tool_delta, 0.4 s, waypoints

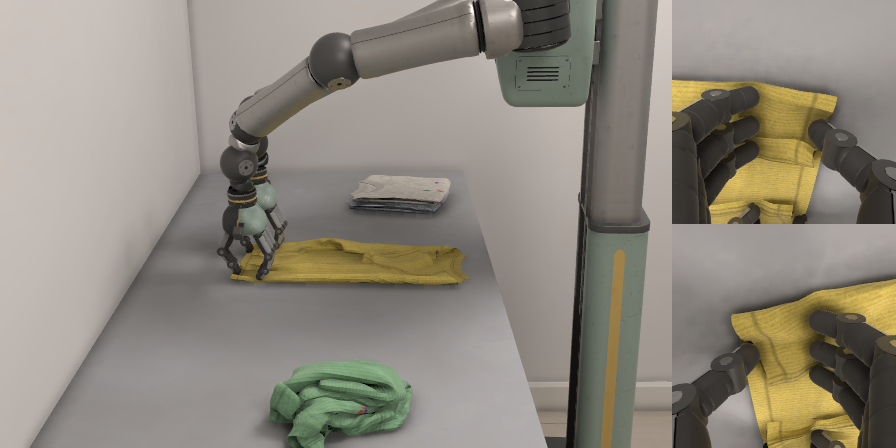R -189 742 1967, 5 100 -6, 99 -5 -13, 35, tips 0 -27 145, 23 26 147, 0 26 146, -23 26 147. L -204 741 1833, 2 100 6, -99 1 13, 35, tips 0 27 145, 23 -26 146, 0 -25 146, -23 -26 147. Base. Camera 763, -1 33 94, 100 3 0

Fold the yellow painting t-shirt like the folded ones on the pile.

R500502503500500500475t500516496i500490498m500490499r500490498 L500496503500500500476t500484496i500509498m500508498r500510498 B500500500
